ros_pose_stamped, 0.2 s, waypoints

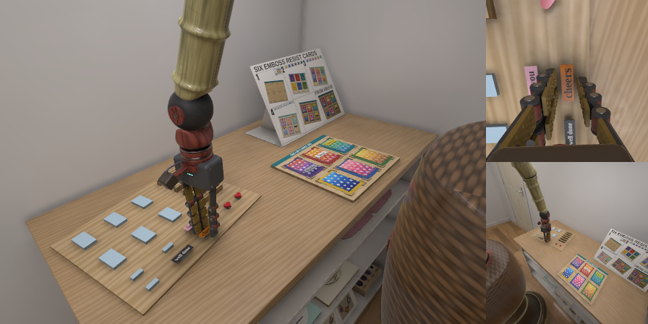R 555 123 32, 0 1 -100, -99 -16 -1, 26. Base. Camera 118 435 489, 61 -62 -49, -73 -68 -5
pose: {position: {x: 0.5546, y: 0.1230, z: 0.0316}, orientation: {x: -0.761, y: 0.648, z: 0.000, w: 0.004}}
gripper: {position: 0.0258}
base: {forward: 0.0000, left: 0.0000, turn_left: 0.000}

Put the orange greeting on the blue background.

pose: {position: {x: 0.5536, y: 0.1214, z: 0.0328}, orientation: {x: -0.761, y: 0.648, z: 0.000, w: 0.003}}
